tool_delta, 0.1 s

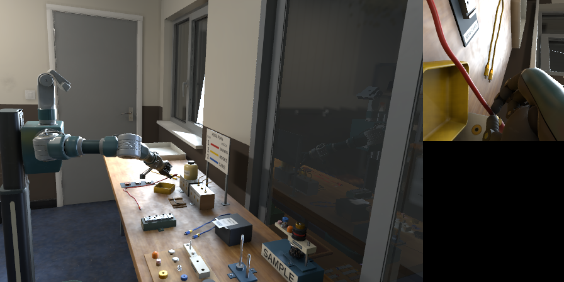R -202 577 1676, 67 68 31, -39 -4 92, 0, tips 17 37 107, 19 55 109, 6 45 63, -10 43 56, -22 42 51. Base. Camera 653, 1 20 98, 100 -5 0

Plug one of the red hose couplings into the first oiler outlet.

R501500502499501501501t501510495i502491495m500500499r500500500l500500500 B500500500
